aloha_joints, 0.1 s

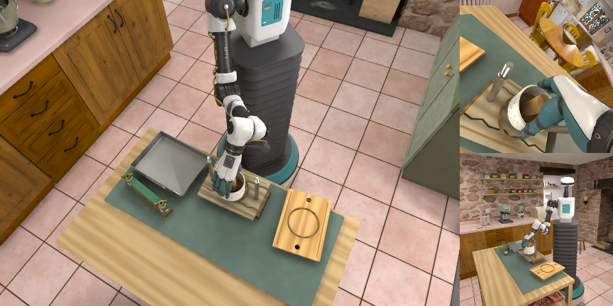R joints 24 10 92 -17 -90 43, 525 -370 139, 0 0 -100, 66 -75 0, 96, tips 15 -11 123, 22 103 125, 4 101 126, -12 98 122, -28 104 102. Torso joints 448. Base. Camera 1010 -525 1167, -50 16 -85, 38 92 -5
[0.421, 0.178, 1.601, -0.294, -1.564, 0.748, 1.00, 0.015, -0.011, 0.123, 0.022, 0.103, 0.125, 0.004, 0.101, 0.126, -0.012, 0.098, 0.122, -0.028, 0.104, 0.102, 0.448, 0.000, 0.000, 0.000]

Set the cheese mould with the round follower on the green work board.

[0.500, 0.238, 1.458, -0.236, -1.495, 0.747, 0.87, 0.014, 0.025, 0.127, 0.020, 0.084, 0.129, 0.005, 0.085, 0.125, -0.011, 0.093, 0.123, -0.028, 0.105, 0.101, 0.448, 0.000, 0.000, 0.000]
